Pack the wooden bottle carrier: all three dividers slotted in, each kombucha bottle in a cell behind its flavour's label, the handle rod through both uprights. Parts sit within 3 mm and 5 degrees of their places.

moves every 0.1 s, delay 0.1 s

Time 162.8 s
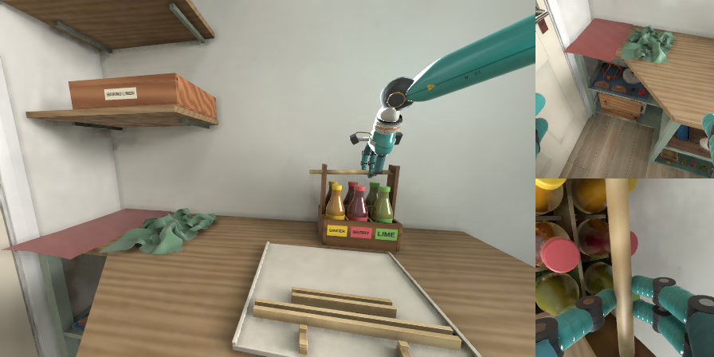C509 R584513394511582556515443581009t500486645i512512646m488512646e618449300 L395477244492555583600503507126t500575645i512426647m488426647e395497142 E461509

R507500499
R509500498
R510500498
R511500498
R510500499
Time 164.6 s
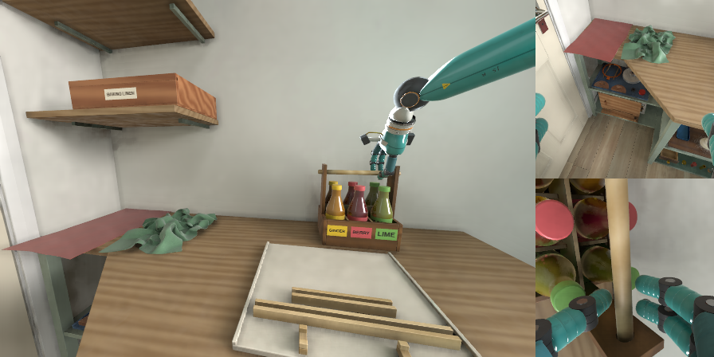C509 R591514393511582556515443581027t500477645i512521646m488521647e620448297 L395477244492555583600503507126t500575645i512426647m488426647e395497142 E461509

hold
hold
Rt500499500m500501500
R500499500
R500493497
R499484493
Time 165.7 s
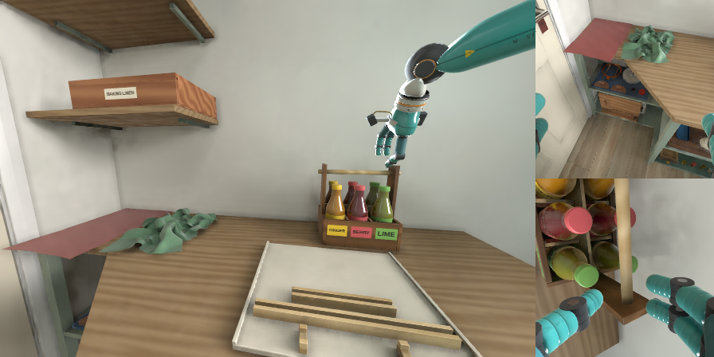C509 R588500379510582557515442580036t500473645i512526646m488526647e626445286 L395477244492555583600503507126t500575645i512426647m488426647e395497142 E461509

R494489455
R494491461
R495494472
R497497483
hold
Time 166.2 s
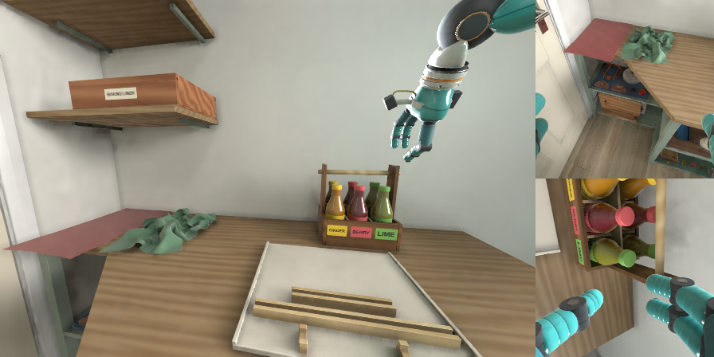C509 R585496361511582557515442580036t500473645i512526646m488526647e630443274 L395477244492555583600503507126t500575645i512426647m488426647e395497142 E461509

hold
hold
R500500500
hold
hold
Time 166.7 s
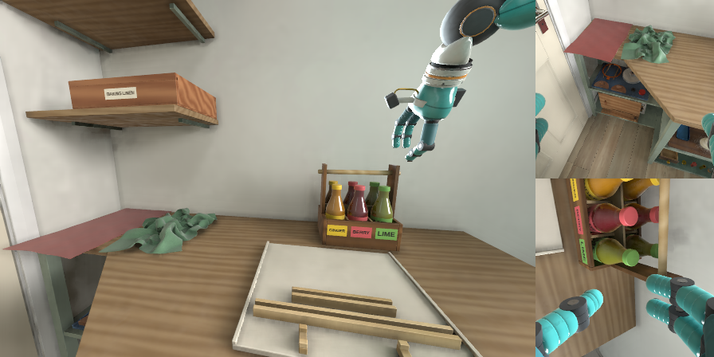C509 R585496361511582556515443580036t500473645i512526646m488526647e630443274 L395477244492555583600503507126t500575645i512426647m488426647e395497142 E461509

hold
hold
hold
hold
hold
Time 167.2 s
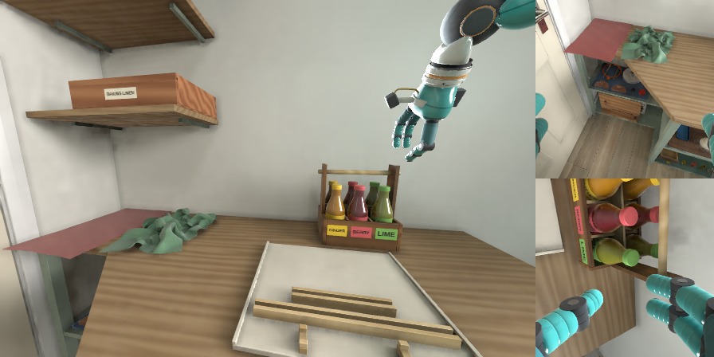C509 R585496361511582556515443580036t500473645i512526646m488526647e630443274 L395477244492555583600503507126t500575645i512426647m488426647e395497142 E461509

done
